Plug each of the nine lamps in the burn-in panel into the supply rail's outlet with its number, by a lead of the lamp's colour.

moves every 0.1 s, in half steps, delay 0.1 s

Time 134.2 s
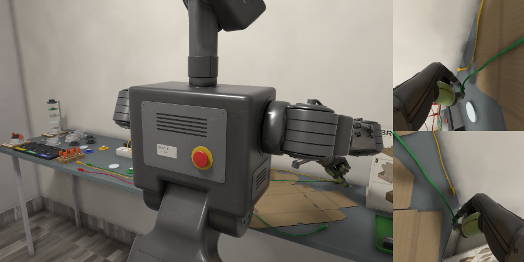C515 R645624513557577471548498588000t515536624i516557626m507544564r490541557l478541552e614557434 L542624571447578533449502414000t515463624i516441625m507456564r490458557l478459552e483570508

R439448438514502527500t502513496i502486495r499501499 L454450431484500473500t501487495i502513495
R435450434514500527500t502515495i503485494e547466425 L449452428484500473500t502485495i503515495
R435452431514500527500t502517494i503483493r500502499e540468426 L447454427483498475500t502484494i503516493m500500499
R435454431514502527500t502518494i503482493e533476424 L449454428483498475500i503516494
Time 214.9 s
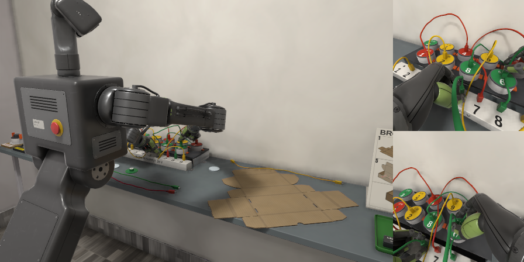C515 R481608602441575528543500590005t519534623i515564626m507545562r489543556l478541550e515558492 L454623597560578521523508403009t515470624i515436625m507456574r490460566l479461559e361561569

Rt497497501m500499508r500498507l501498506
Rt498502501i501494500m499499509r501498508l501498507
R499504497l501499506
R500506496t499504500i501493500
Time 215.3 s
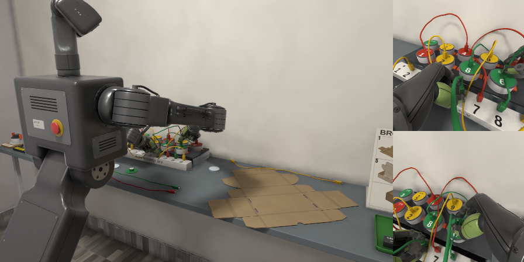C515 R481608602441575528543500590007t516531624i515564626m507543570r490541562l478539556e515558492 L454623597559578521523508403009t515470624i515436625m507456574r490460566l479461559e361561569

Rt500505500i501494500r500500501
Rt500505500i501494500
Rt500505500i501494500
Rt500502499i500496499
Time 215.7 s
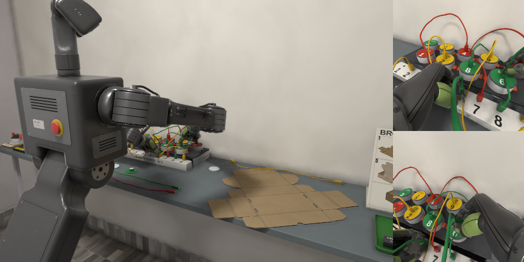C515 R481609602441575529543500590000t515536625i516556626m506543574r490540566l479539560e515558492 L454623596559578521523508403009t515470624i515436625m507456574r490460566l479461559e361561569

R500502496500498500500t500508497i501491496m500500498r500500499l500500499
R500506493503496499500t501516495i503483494m501500497r500500497l501500497
R503510492507494497500t501512497i502487496
R503516492508492495500i501488496m500500497r500500497
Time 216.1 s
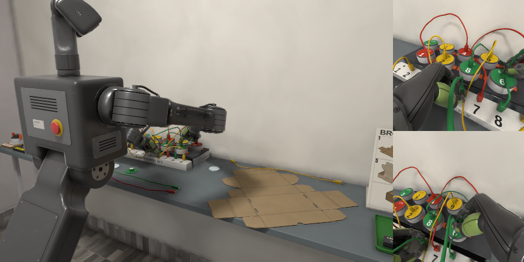C515 R481609601440575528542499591000t516537624i517554626m506543573r490540565l479539559e515559491 L454623597560578521523508403009t515470624i515436625m507456574r490460566l479461559e361561569

R501524494508490495500t499512496i500487495m500500497r500500497l501500497
R504530493506490494500t500514495i502485494m500500497
Rt500516494i503483493m500500497r500500497
Rt499517494i503481493m500500497r500500497l500500498
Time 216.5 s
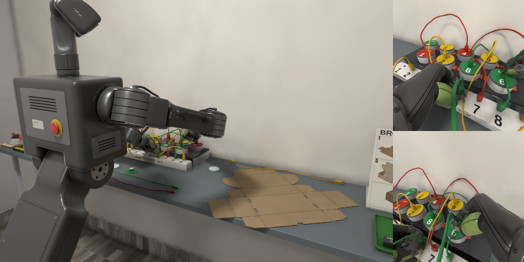C515 R481609601440575530535491593000t518538625i516554626m506543569r491540561l480539555e515562490 L454623596560578521523508403009t515470624i515436625m507456574r490460566l479461559e361561569

R501528494497498498500t499519493i503480492m500500497l500500498
Rm500500497r499501498
Ri500479491m500500497r499501498l500501498
Rm500501498
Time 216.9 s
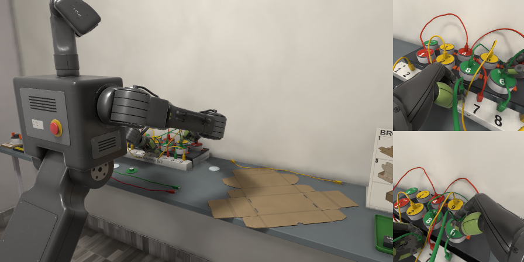C515 R481610601440575530534490593000t520538625i520554627m506543566r491540558l479539553e515563490 L454623596560578521523508403009t515470624i515436625m507456574r490460566l479461559e361561569

R500528493497498498500t498522491i502476489r500501499
R504532490498496496500m500501499r500502499l500501499
R504538490500494496500t499523491i505476489m500501499
R505544489501492494500
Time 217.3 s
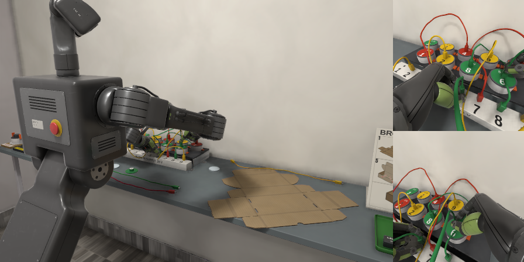C515 R481609601440574530533489594000t519538625i516554626m506544563r490541557l479540551e514564490 L454623596560578521523508403009t515470624i515436625m507456574r490460566l479461559e361561569

R503550488501490494500r500501499l500501500
R504558486501488494500
R504560486500492493500
R503560488494496494500t496520492i504477490
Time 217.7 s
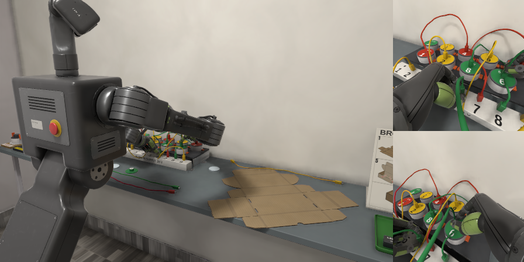C515 R482610601439573531527482595000t521539625i516554626m506545563r490543556l478542551e513569489 L453623596560578521523508403009t515470624i515436625m507456574r490460566l479461559e361561569

R503558488t495514495i503482493m500500501r500500501
Rt494508497i502487496m500500502r500500502l501499501
R502548489487504499500t493506497i501488496m500499504r500499503l501499503
R498536492480512502500
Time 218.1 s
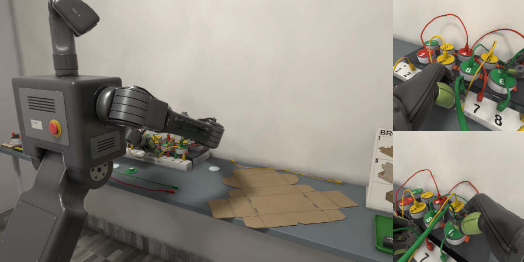C515 R482610601440573532526480595000t523540624i516556627m506545564r490543557l478542551e512570488 L453623596560578521523508403009t515470624i515436625m507456574r490460566l479461559e362561569

R494522494476516504500t493507498m500499504r500499503l500499503e515444514
R493512493477518507500
R493510493483514504500
Rm500500501r500500501
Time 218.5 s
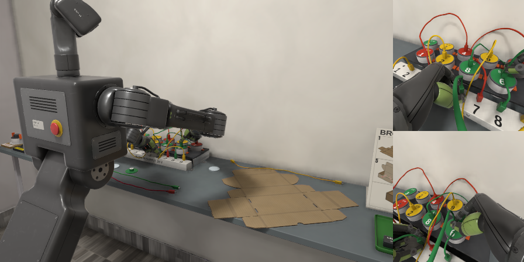C515 R482609602440574530537493593000t520537625i517553626m506544568r490541560l478540555e515561491 L454623597559578521523508403009t515470624i515436625m507456574r490460566l479461559e361561569

R497512493496500500500t497513496i502489496
Rt497514496i502488496
Rt498516495i502487495m500500499r500500499
Rt498517495i502485495m500500498l501500499
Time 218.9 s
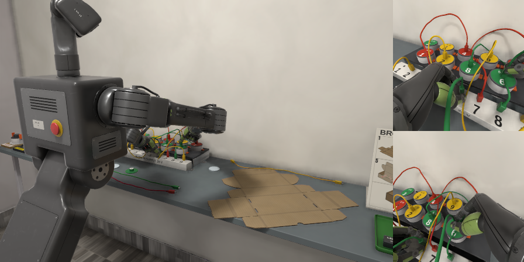C515 R481609601440575529540496592000t519536625i517552626m506544569r490541561l478540555e515559491 L454623596560578521523508403009t515470624i515436625m507456574r490460566l479461559e361561569

Rt498518494i503484494
Rt498519493i503483493m500500498r499500499l500501499
Rt498520493i503481493r499501498l500501499
Rt498520492i501479491m500501498l500501499
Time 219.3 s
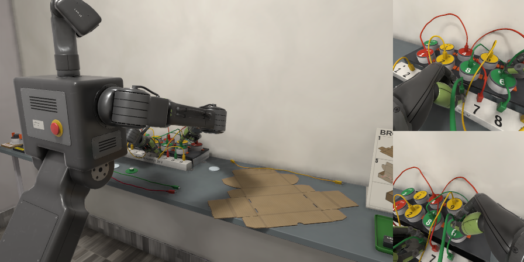C515 R481609601440575529540496592000t519537625i519554626m506544567r490541560l479540554e515559491 L454623597560578521523508403009t515470624i515436625m507456574r490460566l479461559e361561569

Rt497521492i500478491l500500499
Rt498522492i501476490r500500499l500500499
Rt498523491i502475489m500500499r500500498l500500499
Rt499524490i504475489m500500498r500501498l500501498
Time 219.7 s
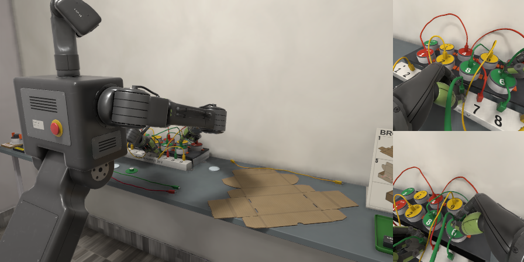C515 R481609601440575529540496592000t518538625i517553626m506545565r490542558l478541553e515559491 L454623596560578521523508403009t515470624i515436625m507456574r490460566l479461559e361561569

hold
hold
hold
hold
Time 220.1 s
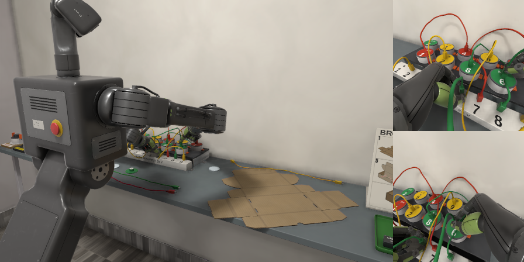C515 R481609601440575529540496592000t518538625i517553626m506545563r490543556l478542551e515559491 L454623596560578521523508403009t515470624i515436625m507456574r490460566l479461559e361561569

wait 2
R499510494r500500499
R500504496t499521491i503479491m500500501r500500501l500500501
R499496497500500500500t498509496i501492496m500499505r500500503l501498503
R497494498496504502500t497496499i499507500m500499509r500498505l501499505
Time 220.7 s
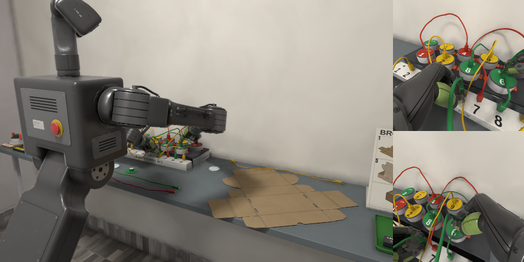C515 R481609601440575528539496592000t518538625i517554626m506545564r490543557l478542551e515559491 L454623597560578521523508403009t515470624i515436625m507456574r490460566l479461559e361561569

R494496499493508503500t497492500i497512500m500501508r500498507l501498504
R495500497t498491500i499510499m500500503r500498506
R498508496498502499500i499507499m500500502r500499505l500500502
R499516497t500498500i500501500r500500502l500500502
